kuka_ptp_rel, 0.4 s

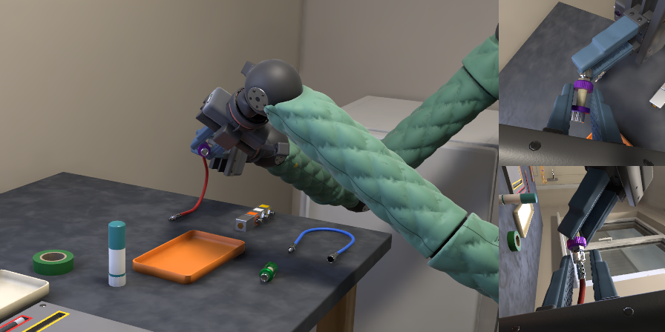R joints 36 20 -39 103 -163 16 -79, 893 45 1012, 75 63 20, -27 1 96, 20. L joints 50 28 -32 97 -107 74 -67, 896 86 1014, 35 -71 -61, -82 9 -57, 21. Torso joints 629. Camera 1172 1430 1352, -25 -93 -26, -97 25 4

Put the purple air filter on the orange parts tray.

R: PTP_REL {A1 2.25, A2 -0.58, A3 1.66, A4 2.29, A5 10.41, A6 18.41, A7 5.99}
L: GRIP(0.0)
